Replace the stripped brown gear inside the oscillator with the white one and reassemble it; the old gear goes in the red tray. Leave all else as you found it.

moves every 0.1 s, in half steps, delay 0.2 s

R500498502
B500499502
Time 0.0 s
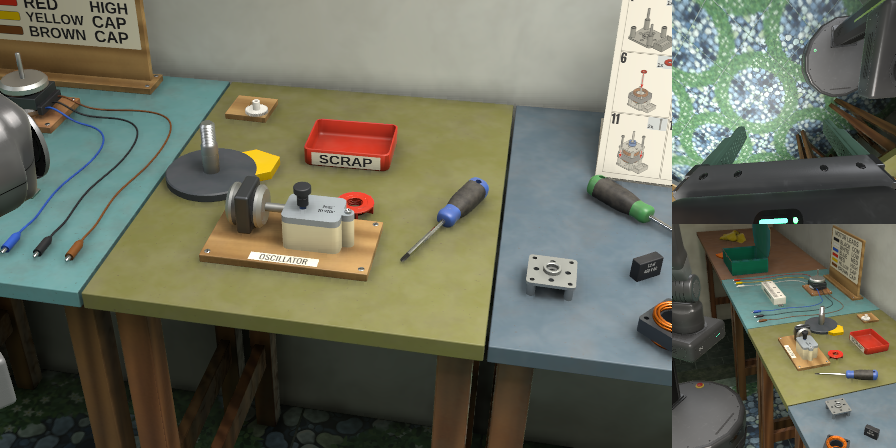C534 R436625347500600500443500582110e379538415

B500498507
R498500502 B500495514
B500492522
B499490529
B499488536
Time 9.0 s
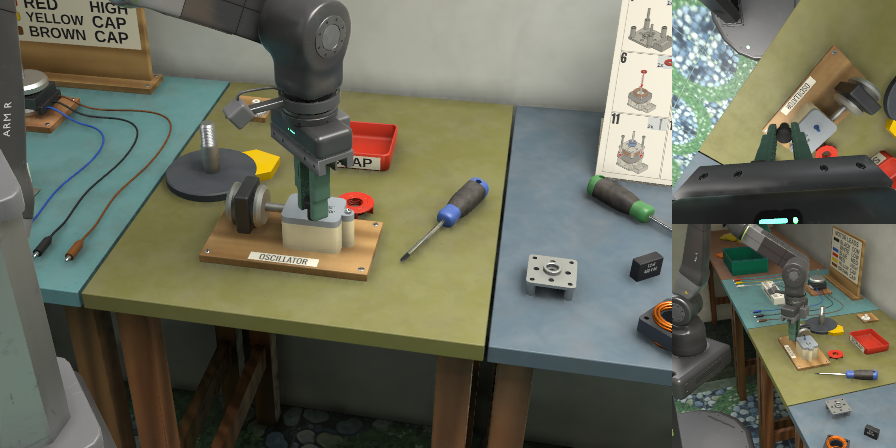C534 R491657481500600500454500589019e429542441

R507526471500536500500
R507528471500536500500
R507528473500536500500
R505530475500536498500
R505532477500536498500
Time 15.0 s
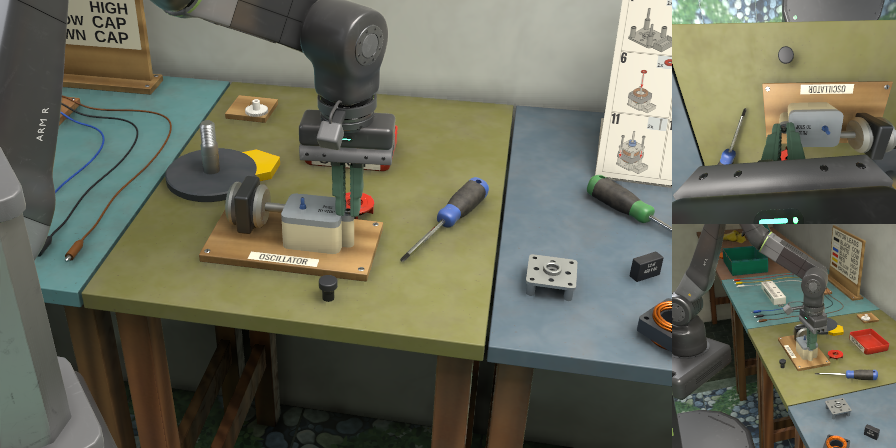C534 R501662493500600500400500494007e439548452

R498500498500392500500
R498500498500392500500
R498500498500392500500
R498500498500392500500
R498500498500392500500
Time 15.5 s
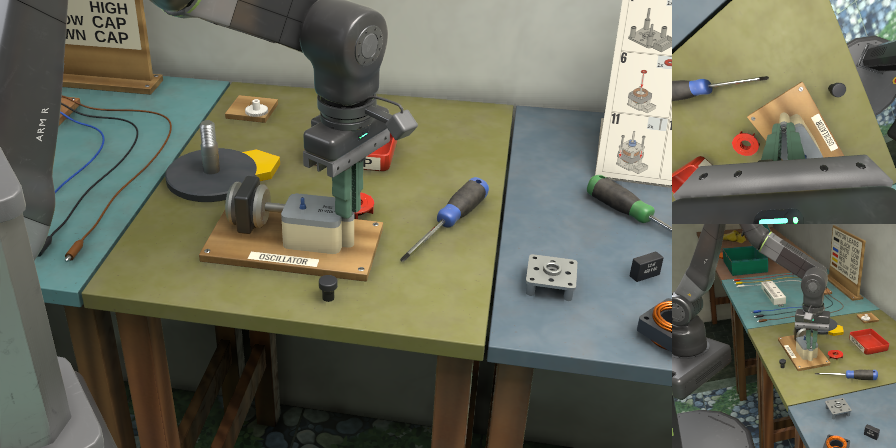C534 R501662493500600500452500412007e439548452

R498500498500392500500
R498500498500390500500
R498500498500398500500
R498500498500436500500
hold
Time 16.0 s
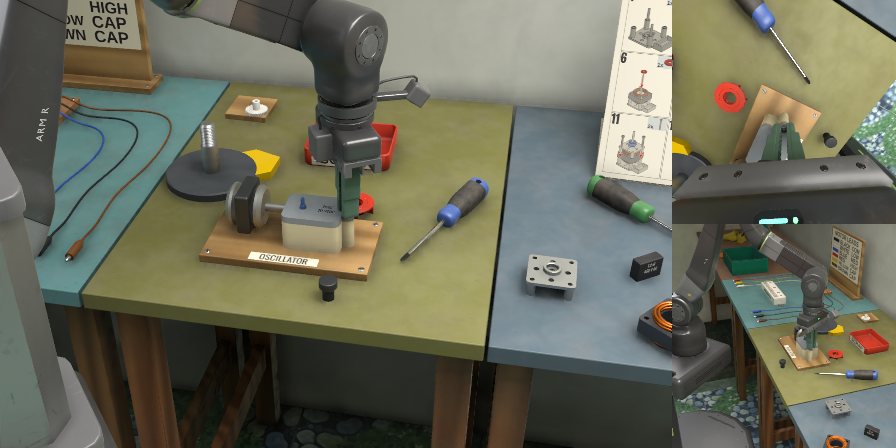C534 R501662493500600500548500412007e439548452

hold
hold
R498500498500500500510
R498500498500500500509
hold
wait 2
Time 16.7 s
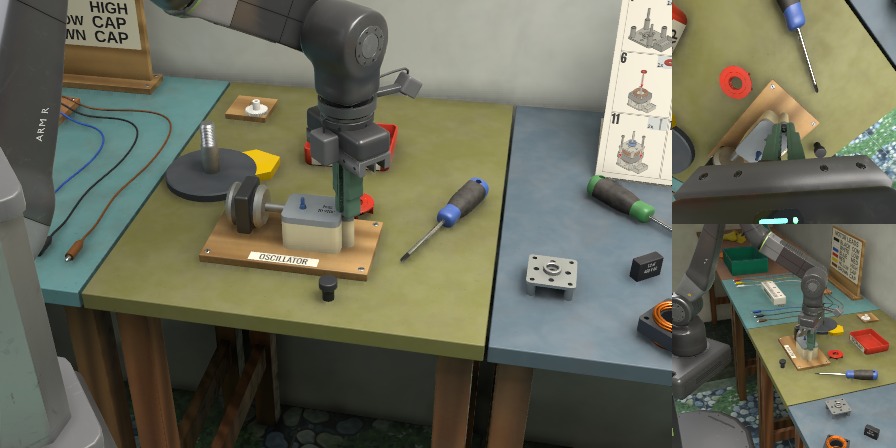C534 R501662493500600500557500418017e439548452

hold
R500498500500526500500
R500498500500570500500
R498500500500600500500
R498500500500610500500
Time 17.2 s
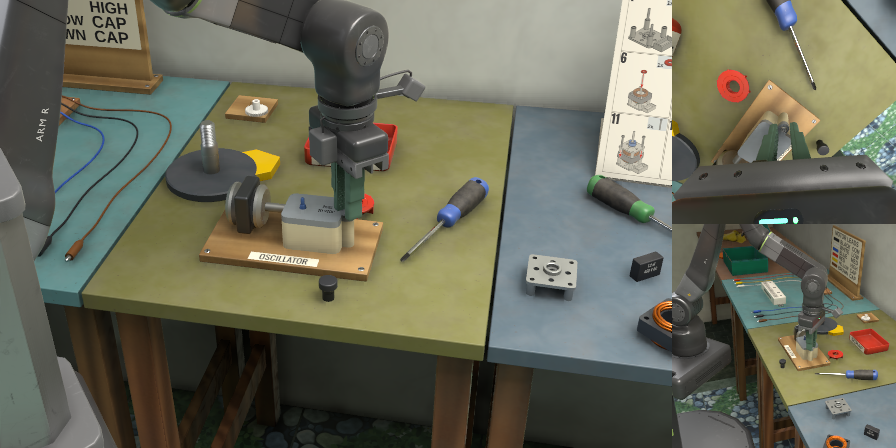C534 R501662493500600500535500406016e439548452

R498498500500612500500
R498498500500612500500
R498498498500612500500
R500500498498612500500
R500500500500612500500
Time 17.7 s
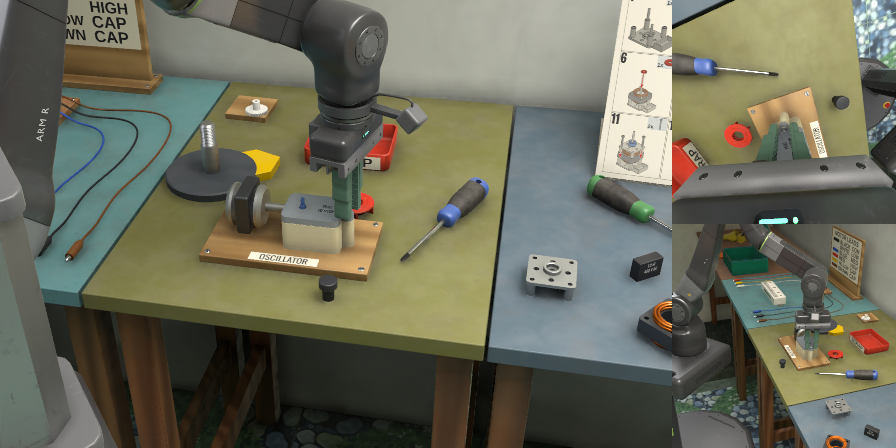C534 R501662493500600500437500422016e439548452

R498500500500612500500
R498498498500612500500
R498498500500612500500
R498498500500612500500
R498500498500612500500
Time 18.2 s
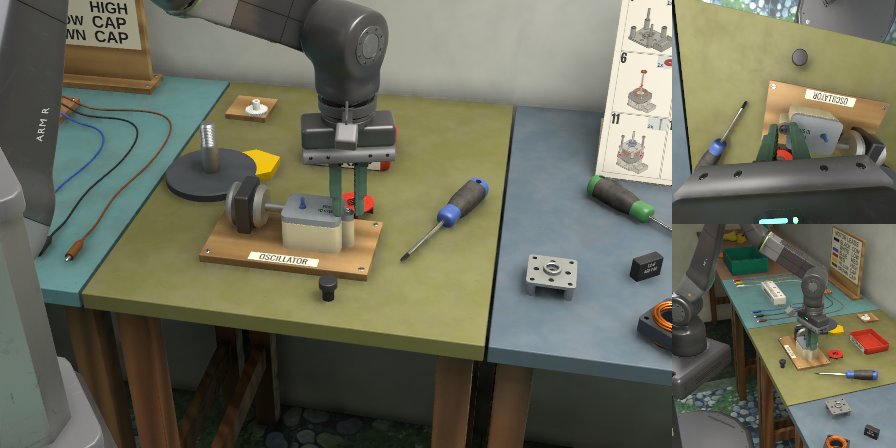C534 R501662493500600500401500516016e439548452

R498500498500612500500
R498498500500612500500
R498498500500612500500
R498500498500612500500
R500500498500610500500
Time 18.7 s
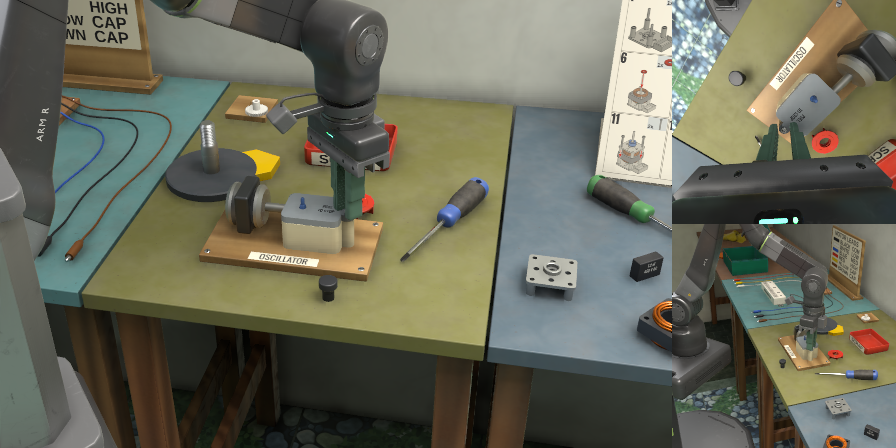C534 R501662493500600500465500594016e439548452

R500498500500610500500
R498498500500612500500
R498498498500612500500
R498500498500612500500
R498500500500612498500
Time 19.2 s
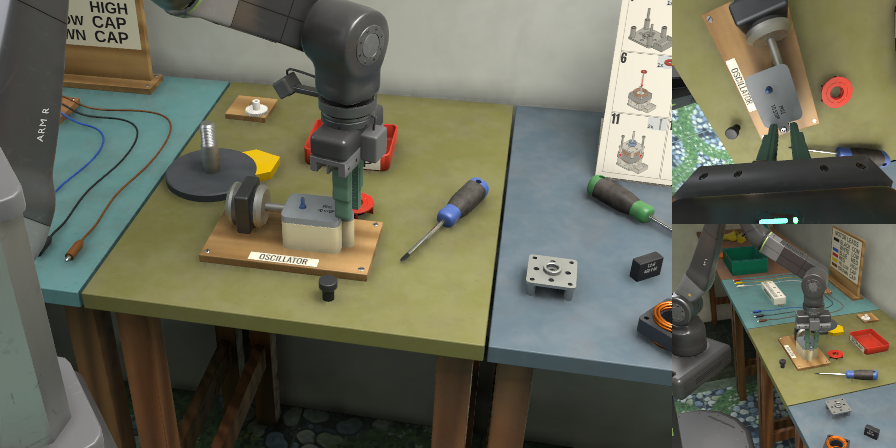C534 R501662493500600500563500578016e439548452

R498498500500612498500
R498498500500612500500
R500498498500612500500
R500500498500612500500
R498500498500586500500
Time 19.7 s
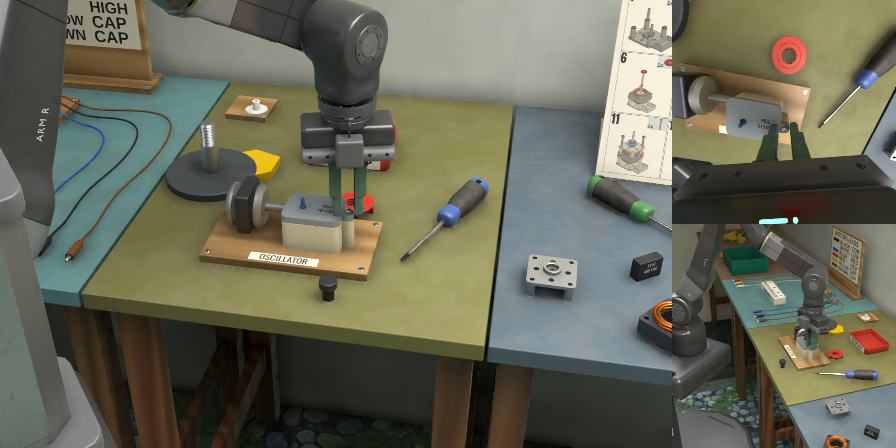C534 R501662493500600500600500494016e439548452

R498498500500542498500
R498498500
hold
R498500498500500500484
hold
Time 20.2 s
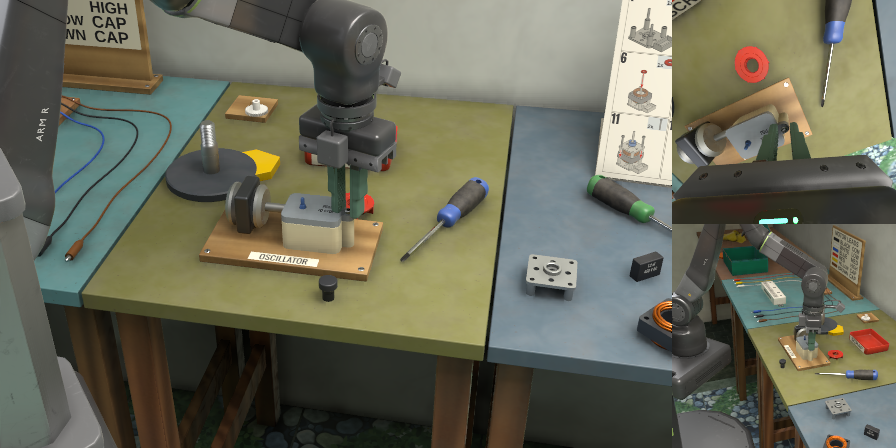C534 R501662493500600499585500447016e439548452

hold
hold
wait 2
R498498500500474500500
R498498500500430500500
R498498500502400500500
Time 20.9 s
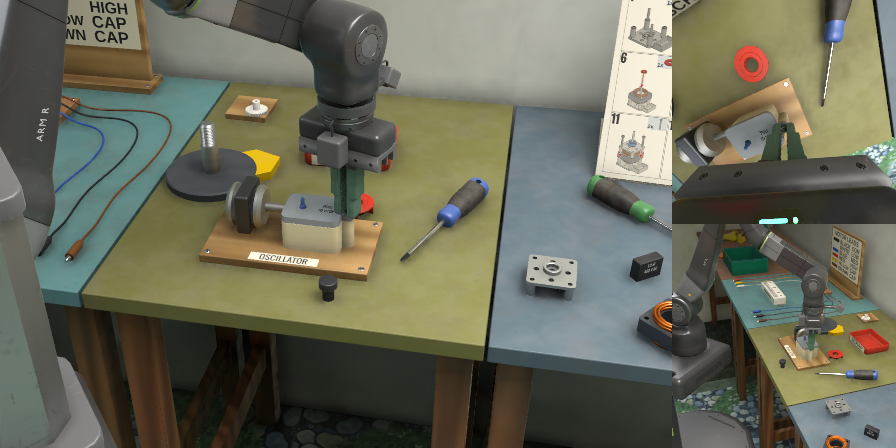C534 R501662493500600499586500449008e439548452

R498498500502390500500
R498498500500388500500
R498498500500388500500
R498498500500388500500
R498498500500388502500
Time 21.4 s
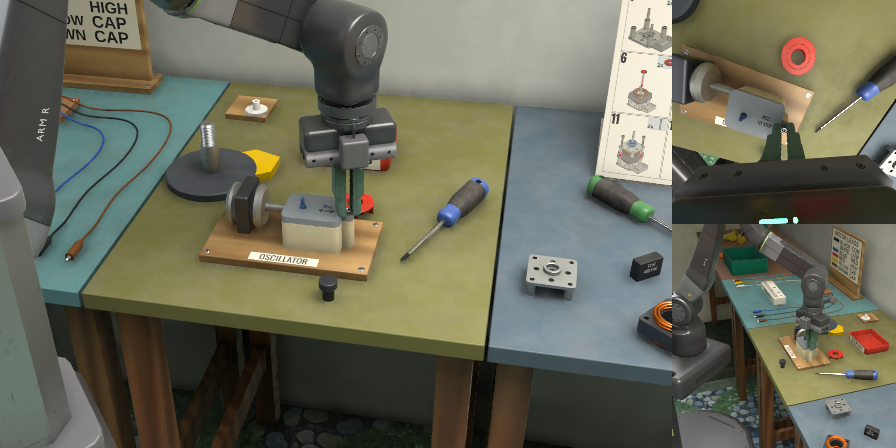C534 R501662493501600500592500540008e439548452

R498498500500388502500
R498498500500388502500
R498498500500388500500
R498498498500388500500
R496498498500388500500
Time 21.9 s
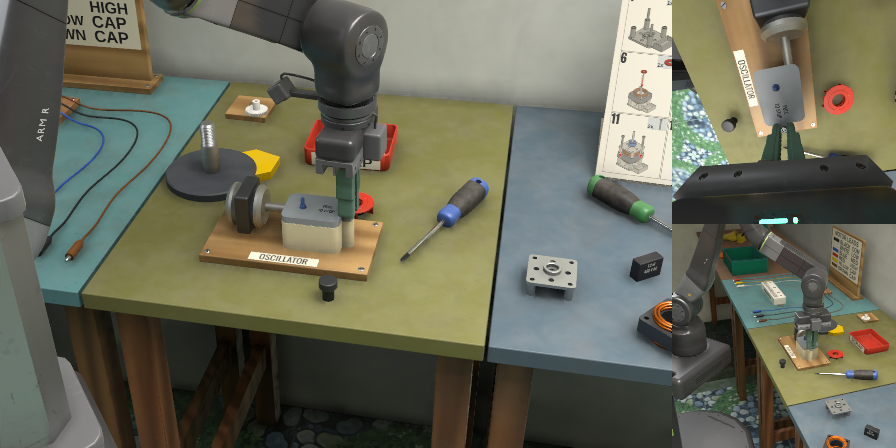C534 R501662493500600500511500599008e439548452

R498498498498390500500
R498498498498390500500
R498498498498388500500
R498498498498388500500
R498498498500388500500
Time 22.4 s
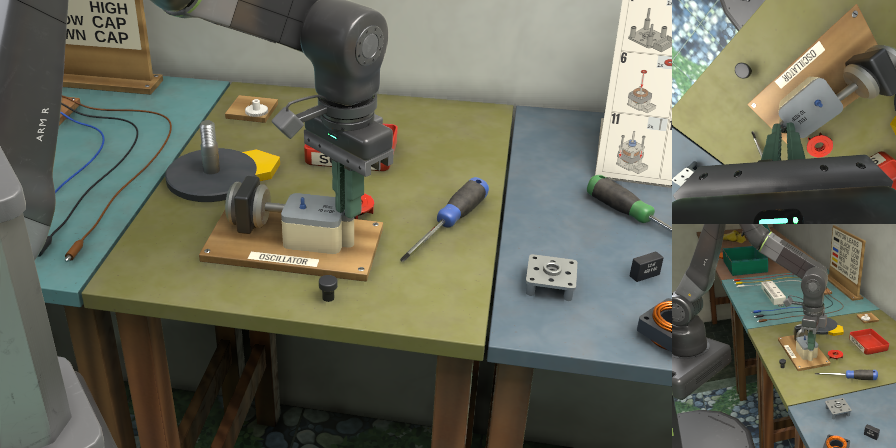C534 R501662493500600500420500560008e439548452

R498496498500388500500
R498496498498388500500
R498496498500388500500
R498494498500388500500
R498494498500388500500
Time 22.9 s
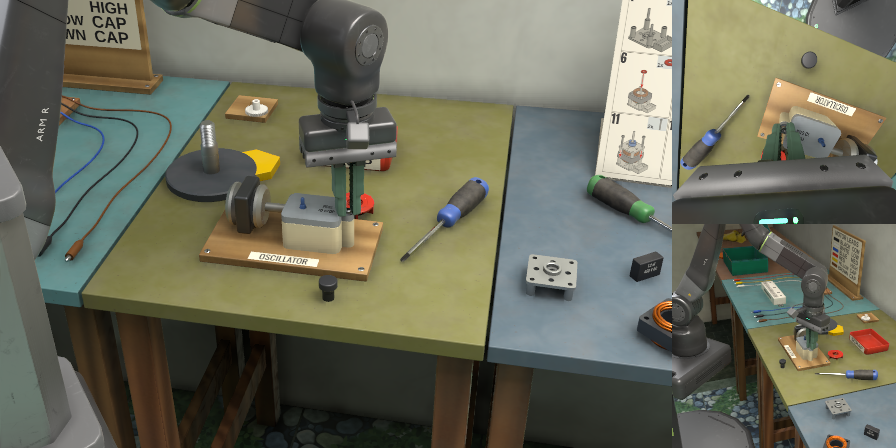C534 R501662493500600500408500460008e439548452

R500492498500388500500
R500492498500388500500
R500492498500388500500
R500492498502388500500
R500492500502388500500
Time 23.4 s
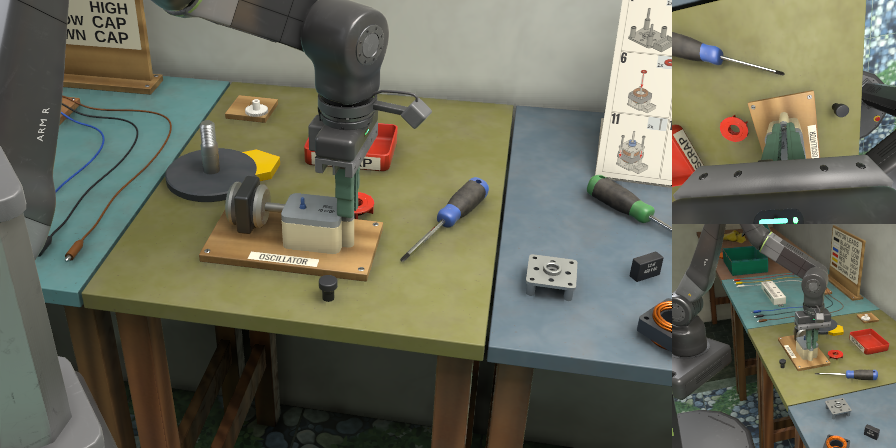C534 R501662493499600499489499401008e439548452

R500492500502414500500
R500492500502458500500
hold
hold
R500496500502500500510
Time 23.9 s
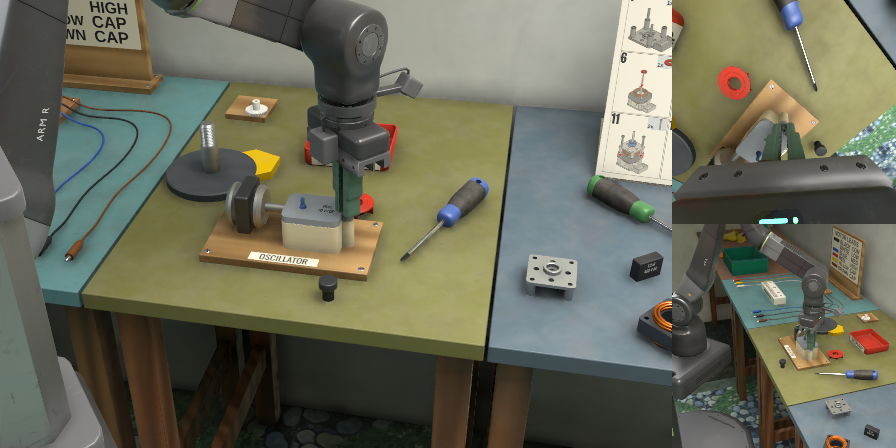C534 R501662493500600499557500418008e439548452

R500498500502508498508
R500498500500548498500
R498498500500590500500
R498500498500608500500
R498500498500612500500
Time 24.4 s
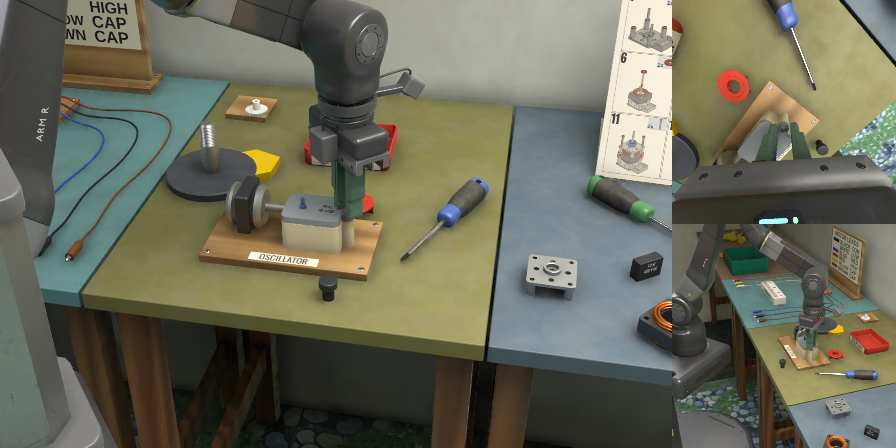C534 R501662493500600499535499406016e439548452

R498500498500612500500
R498500498500612500500
R498500500500612498500
R498500500500612498500
R498498498500612500500
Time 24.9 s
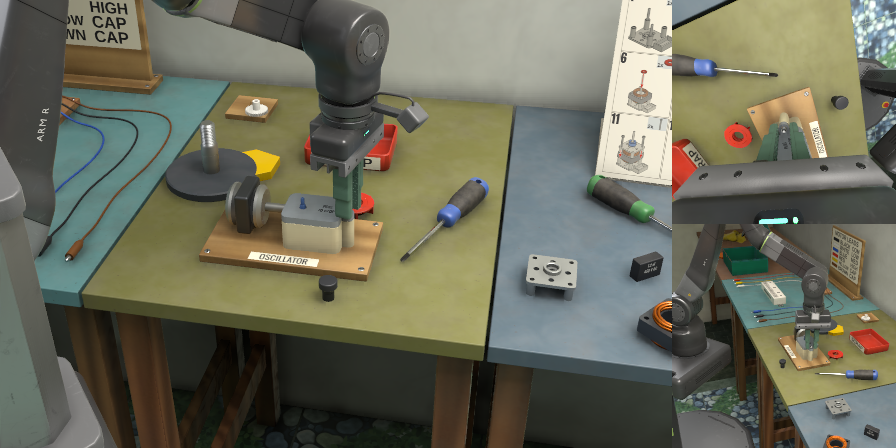C534 R501662493500600500437500422016e439548452

R498498498500612500500
R498498500500610500500
R498500500500610500500
R498500498500612500500
R498498498500612500500
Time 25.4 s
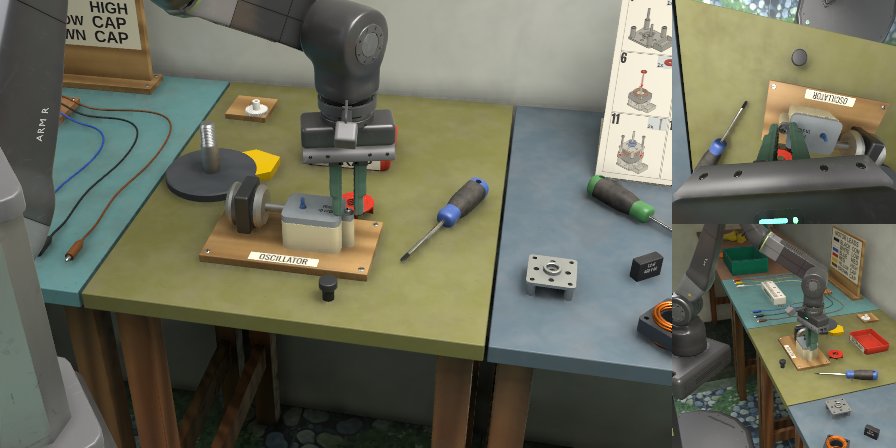C534 R501662493500600500401500515016e439548452

R498498500500612500500
R500498500500612500500
R500500500500612498500
R498500498500612498500
R498498498500612500500
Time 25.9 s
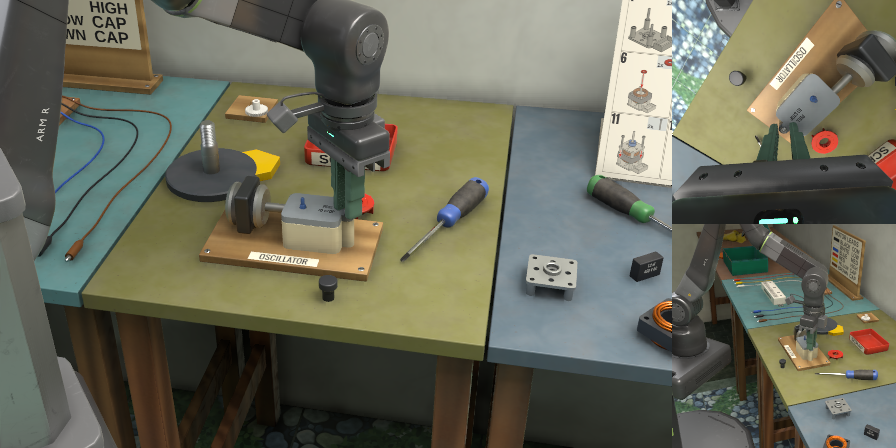C534 R501662493500600500464500593016e439548452

R498498500502612500500
R498498500502612500500
R498498498500612500500
R500498498500612500500
R498500500500610500500
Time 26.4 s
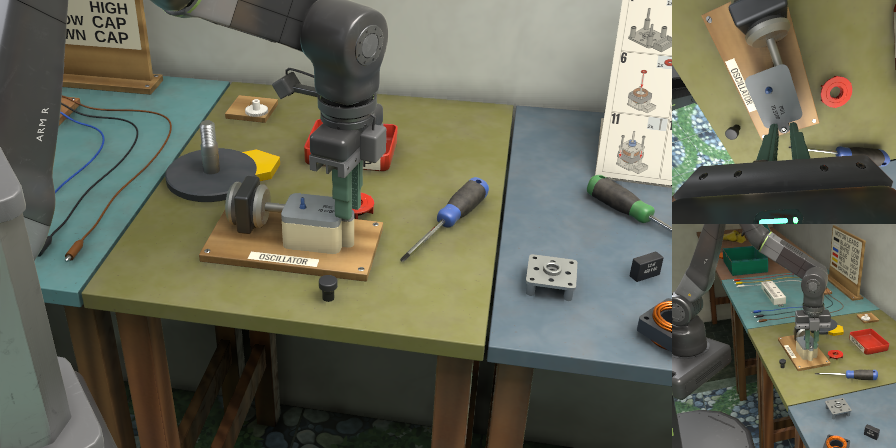C534 R501662493500600500563500577016e439548452

R498500500500610500500
R498500500500612500500
R498498498500612500500
R498498498500604498500
R500498498500566498500
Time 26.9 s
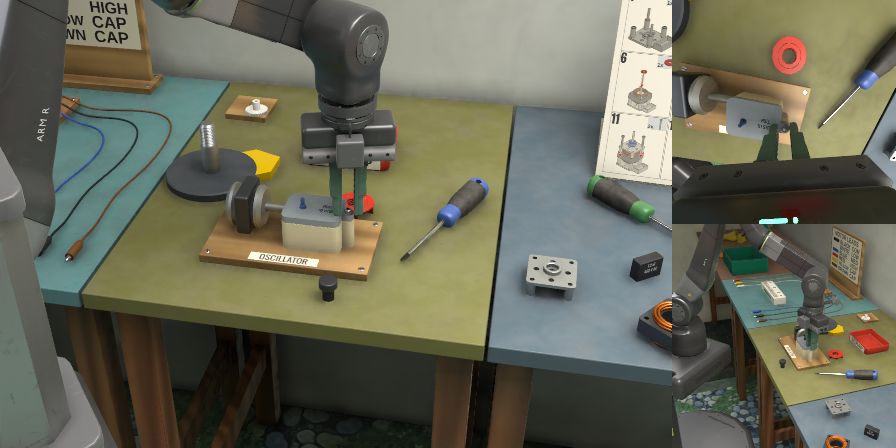C534 R501662493500600500599500484016e439548452

R498498500500524500500
hold
R498500500500500500485
hold
hold
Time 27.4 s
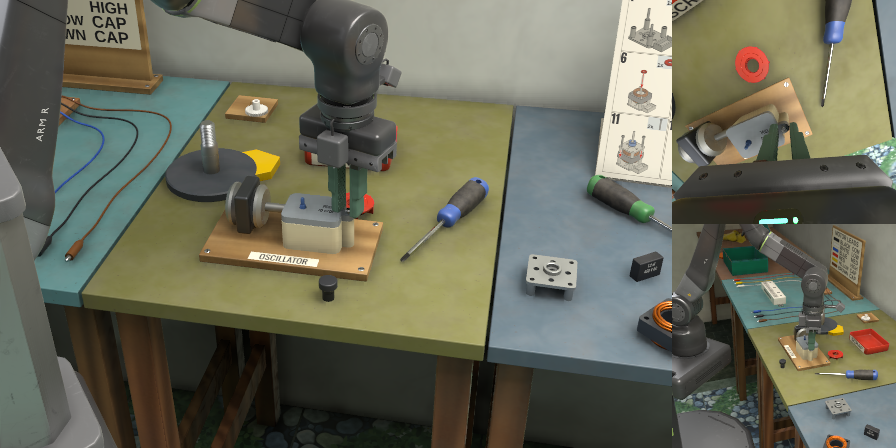C534 R501662493500600500585500447016e439548452

hold
R498498498500492500500
R498498498500452500500
R498498498500412500500
R498498498500392500500
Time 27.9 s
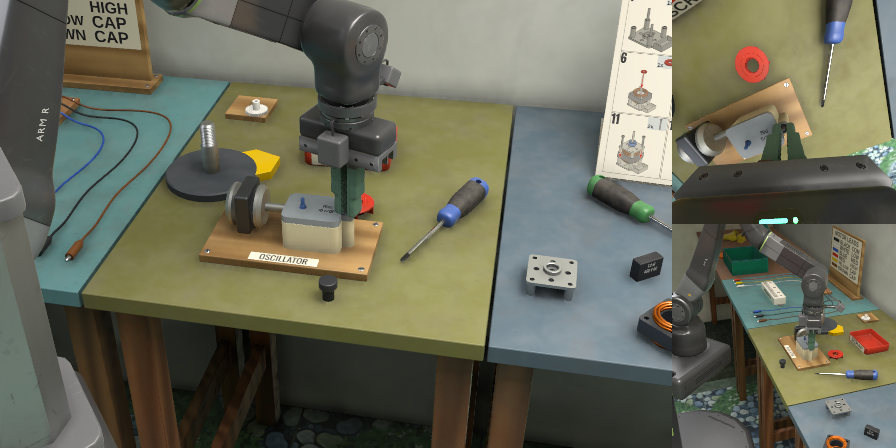C534 R501662493500600500588500453008e439548452

R498498498500388500500
R498498498500388500500
R498498498500388500500
R498498498500388500500
R498498498500390500500
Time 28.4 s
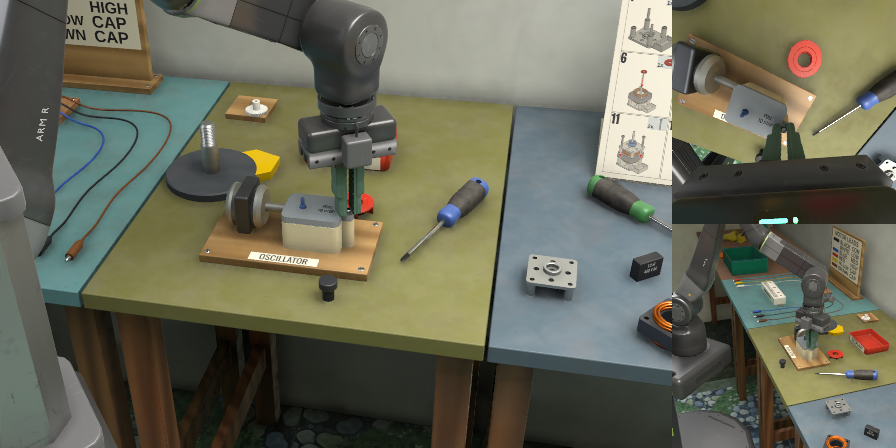C534 R501662493500600500587500549008e439548452

R498498498500390500500
R498498498500388500500
R498498498500388500500
R498498498500388500500
R498498500500388500500
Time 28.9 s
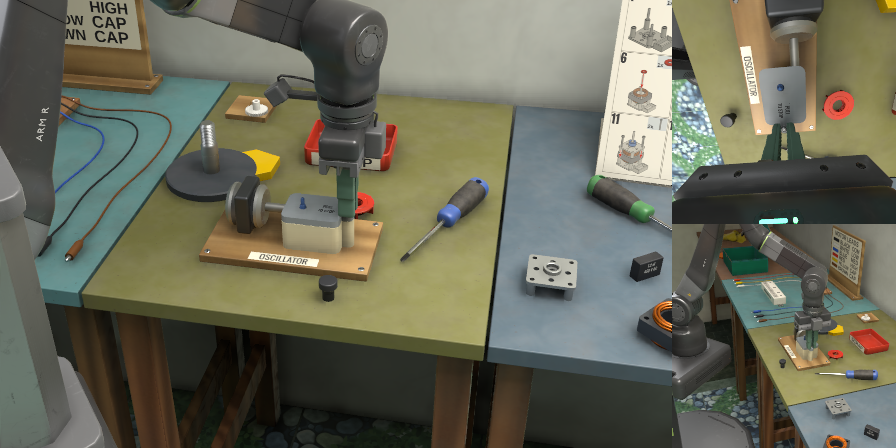C534 R501662493500600500501500600008e439548452

R498498500500388500500
R498498500500388500500
R498498498500388500500
R498498498500388500500
R498498498500388500500
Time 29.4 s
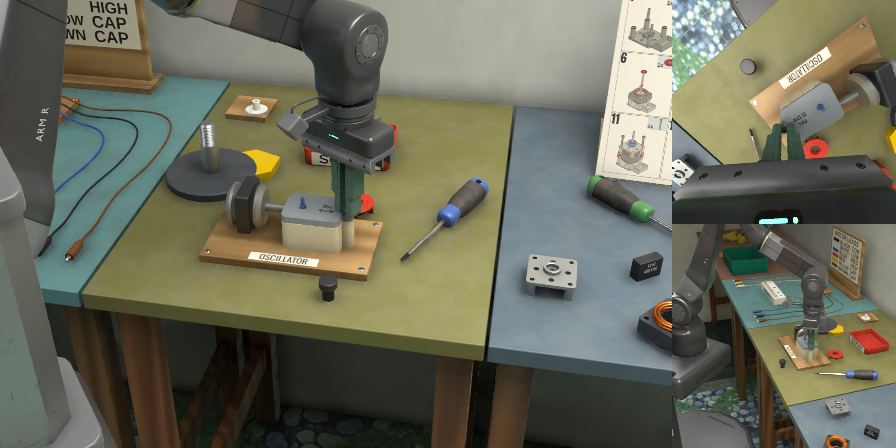C534 R501662493500600500414500551008e439548452

R498498500500388500500
R498498500500388500500
R498498500500388500500
R498498500500388500500
R498498498500388500500
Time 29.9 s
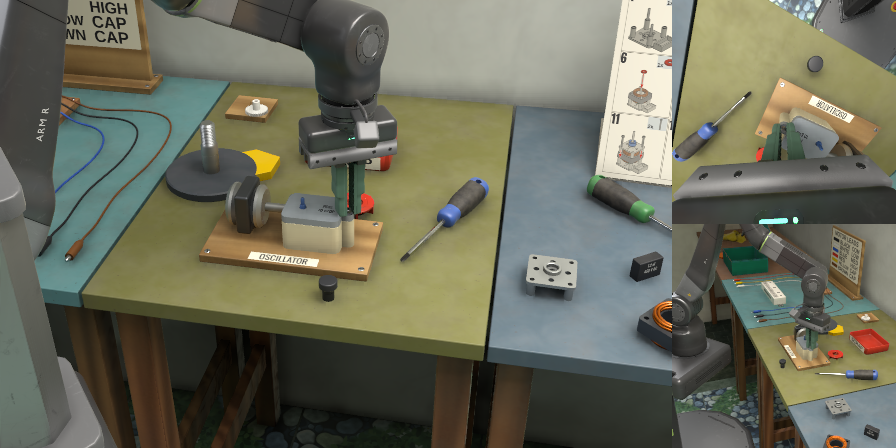C534 R501662493500600500413500451008e439548452

R498498498500388500500
R498498498500390500500
R498498498500390500500
R498498498500388500500
R498498498500396500500
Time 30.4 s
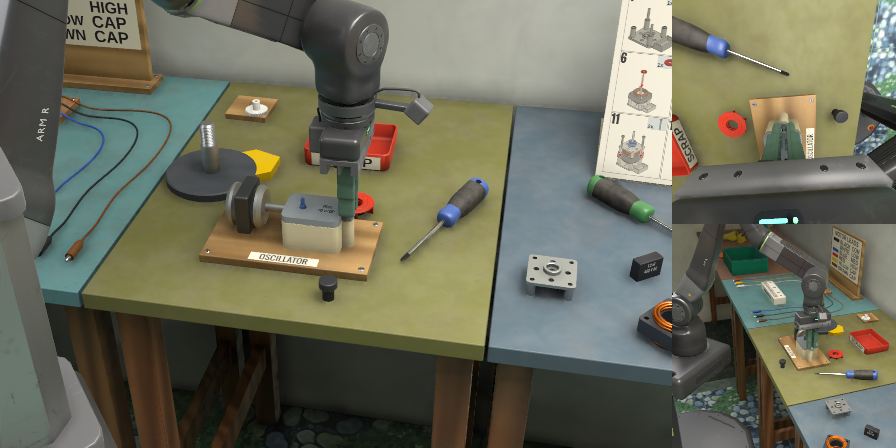C534 R501662493500600500499500400008e439548452

R498498498500434500500
R498498498500476500500
hold
hold
R498498498500500500510
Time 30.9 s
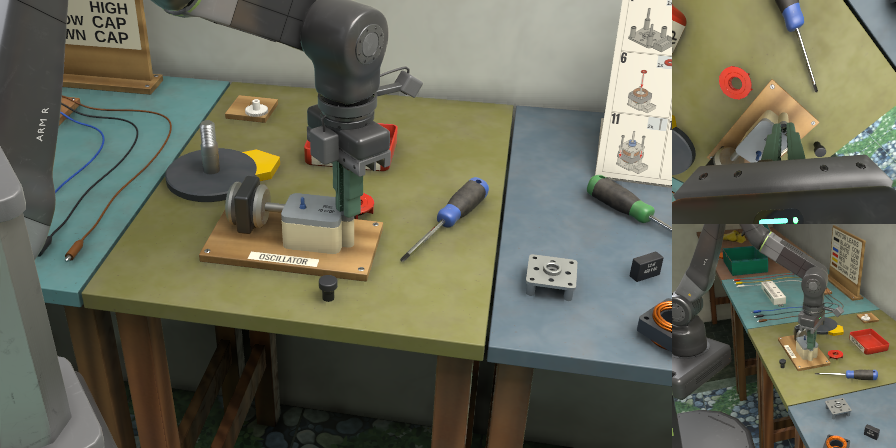C534 R501662493500600500557500418008e439548452

R498498498500500500508
hold
hold
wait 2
R500500500500526500500
R498500500500570500500
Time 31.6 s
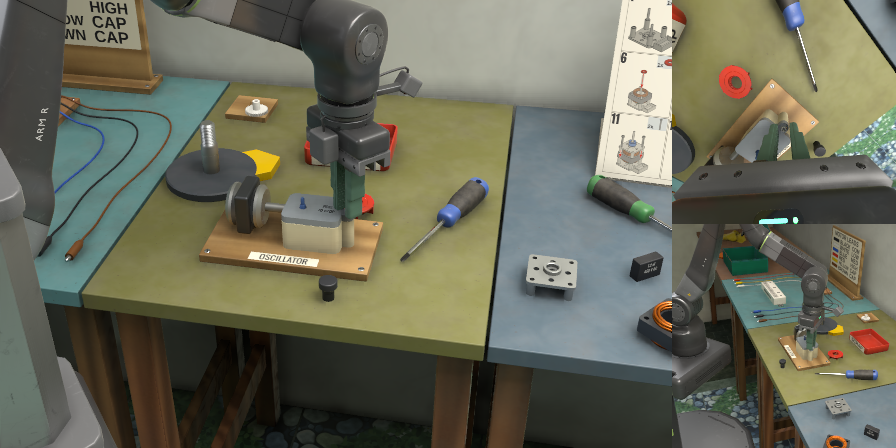C534 R501662493500600500557500418016e439548452

R498500500500600500500
R498498500500610500500
R500498500500612498500
R498498498500612498500
R498500498500612500500
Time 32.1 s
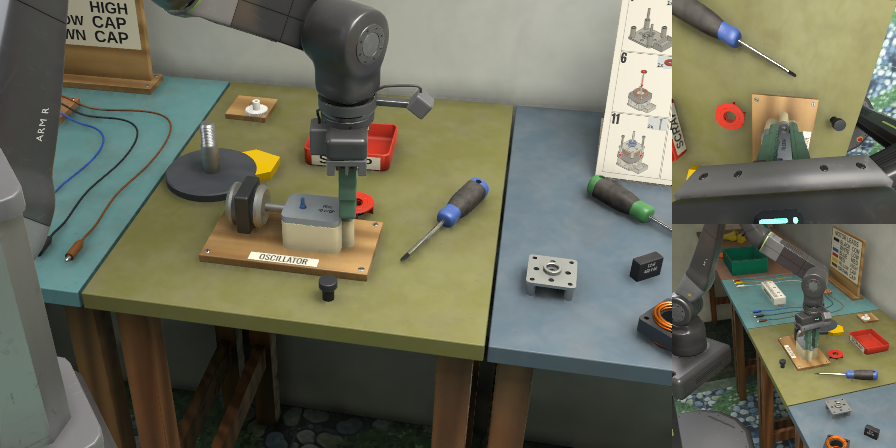C534 R501662493500600500474500403016e439548452

R498500500500612500500
R500498500500612500500
R498498500500612500500
R498498498500612500500
R498500498500612500500
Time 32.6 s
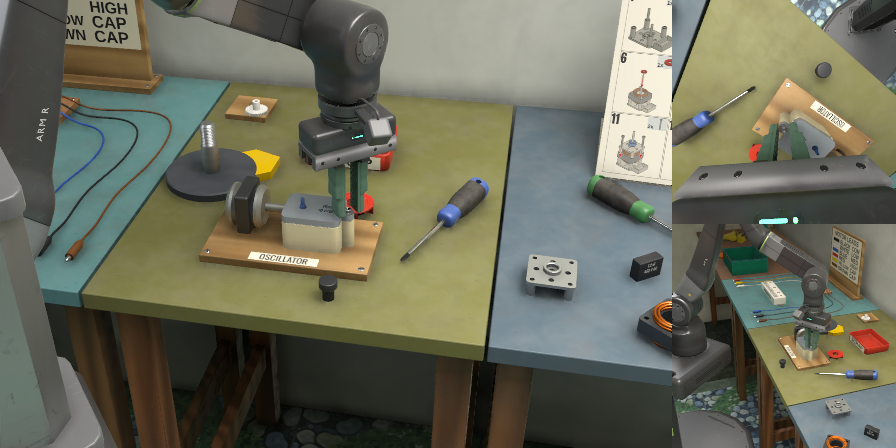C534 R501662493500600500403500474016e439548452

R498500498500612500500
R498500500500612500500
R498498500500612500500
R500498500500610500500
R500498498500610498500
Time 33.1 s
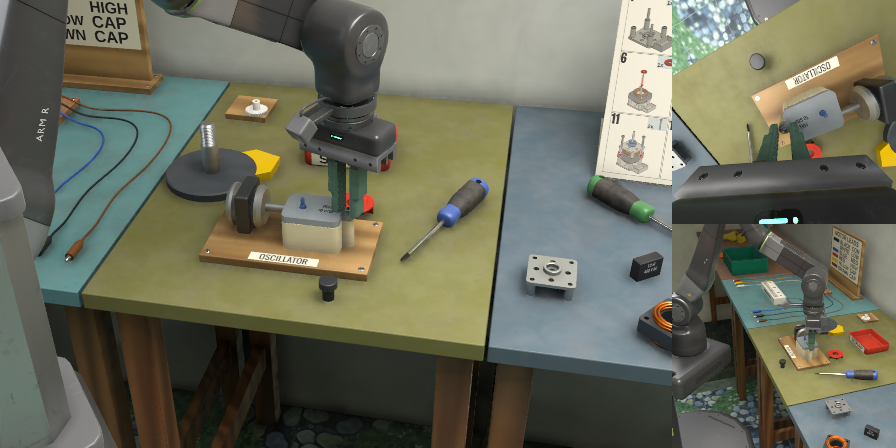C534 R501662493500600500430500571016e439548452

R498500498500612498500
R498498500500612500500
R498498500500612500500
R498500498500612500500
R498500498502612500500
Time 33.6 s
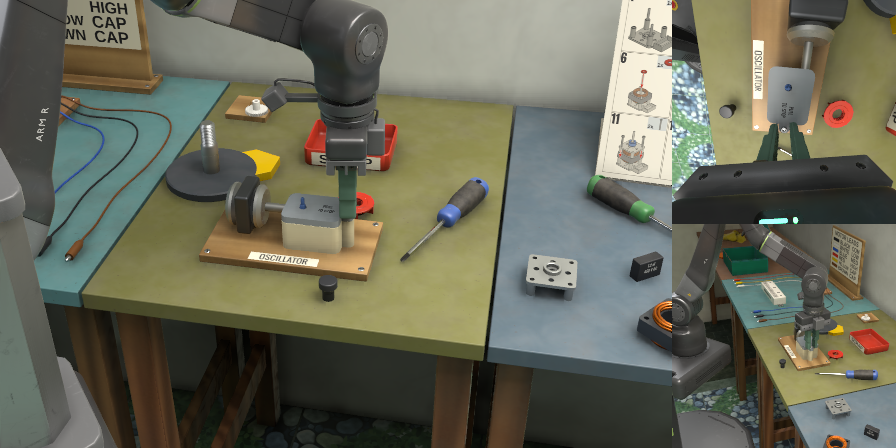C534 R501662493500600499526501597016e439548452

R500498500502612500500
R498498500500612500500
R498500500500612500500
R498500498500612500500
R498498498500612500500
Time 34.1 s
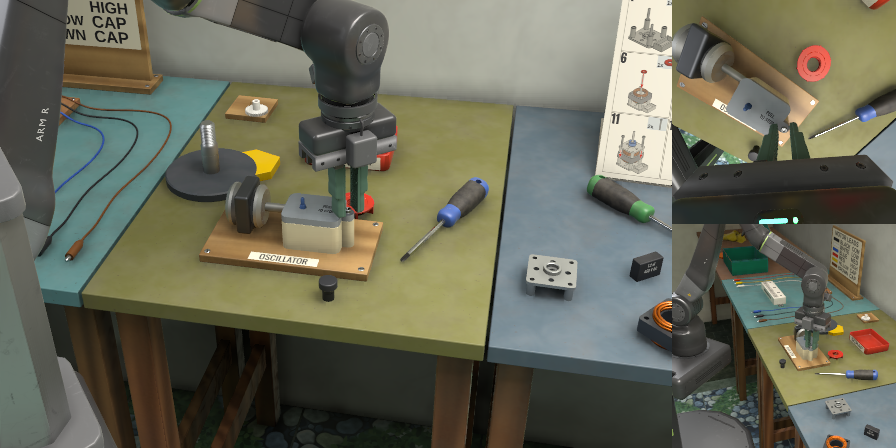C534 R501662493500600500597500525016e439548452

R498498498500612500500
R498498500500586498500
R500500500500542498500
R498500500500510500500
hold
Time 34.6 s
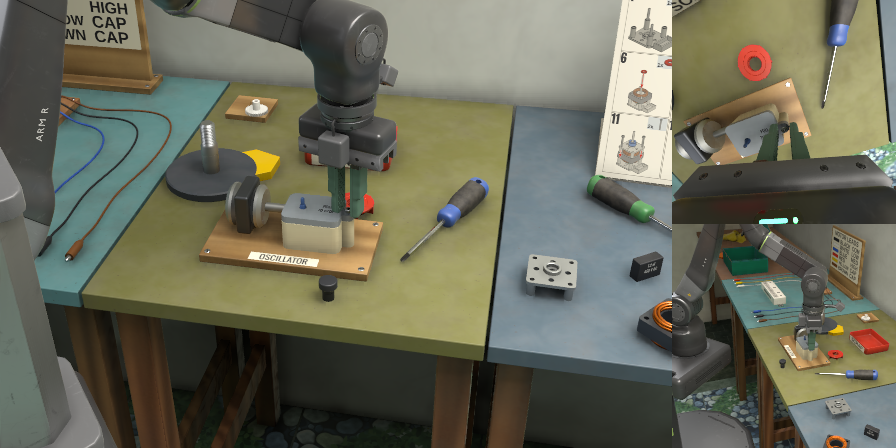C534 R501662493500600500585500447016e439548452

R498498498500500500485
hold
hold
hold
hold
hold
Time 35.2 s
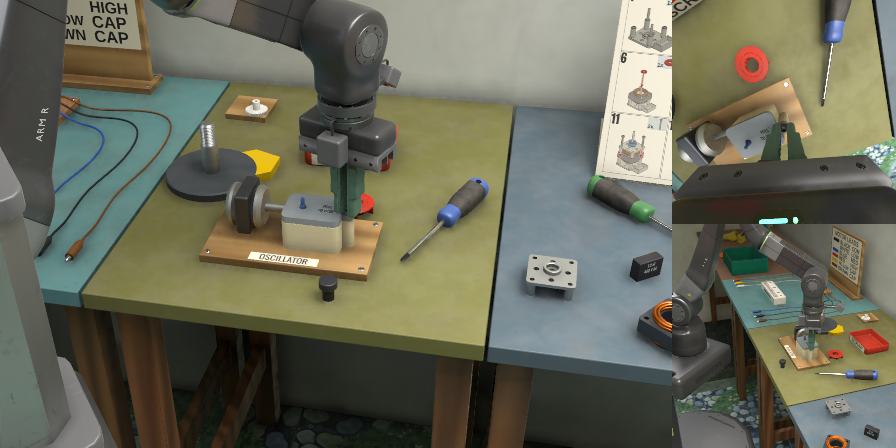C534 R501662493500600500585500447007e439548452

R498498500500474500500
R498498500500430500500
R498498500500400500500
R498498500500390500500
R498498500500388500500
R498498500500388500500
